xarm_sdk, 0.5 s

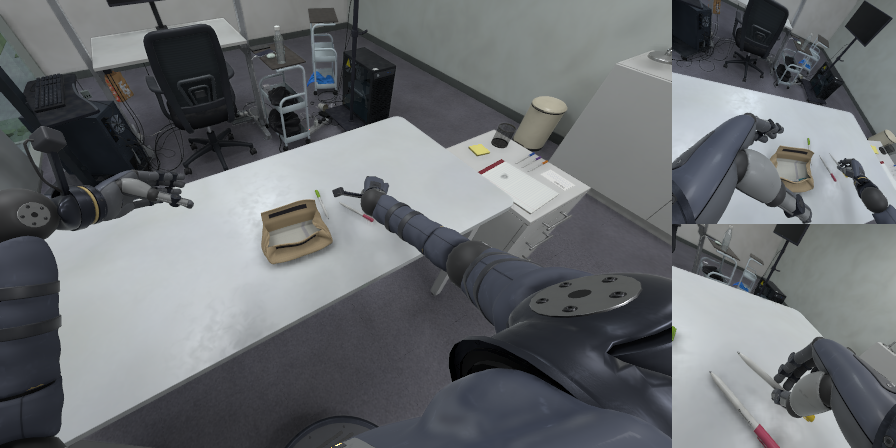R 673 -469 59, 32 -14 -94, 68 -65 33, 5, tips 15 36 125, 21 57 126, 3 55 125, -13 51 122, -28 52 109. L 615 20 365, -8 -87 -48, -97 -4 24, 96, tips 15 12 123, 21 -106 124, 4 -106 125, -13 -107 122, -28 -104 102. Camera 117 -38 747, 56 -32 -76, -49 -87 0
right.set_servo_cartesian([673.1, -468.8, 59.3, 160.6, -6.4, 48.8])
right.set_gripper_position(42)
right.move_thumb(15.2, 36.2, 124.6)
right.move_index(21.4, 57.2, 125.5)
right.move_middle(3.5, 54.9, 124.8)
right.move_ring(-12.9, 51.2, 121.8)
right.move_little(-28.1, 51.8, 108.8)
left.set_servo_cartesian([615.2, 20.2, 365.2, 153.6, -57.4, -64.9])
left.set_gripper_position(850)
left.move_thumb(15.0, 12.0, 123.1)
left.move_index(21.1, -105.6, 124.2)
left.move_middle(4.0, -106.2, 125.3)
left.move_ring(-12.6, -106.9, 121.5)
left.move_little(-28.2, -104.4, 102.2)

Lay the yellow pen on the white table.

right.set_servo_cartesian([675.4, -502.7, 19.2, 167.1, -2.4, 40.7])
right.set_gripper_position(0)
right.move_thumb(15.1, 43.6, 122.5)
right.move_index(21.1, 52.7, 124.1)
right.move_middle(3.6, 53.6, 124.2)
right.move_ring(-12.7, 50.3, 121.4)
right.move_little(-28.0, 51.8, 108.8)
left.set_servo_cartesian([615.1, 20.5, 365.3, 153.5, -57.4, -64.9])
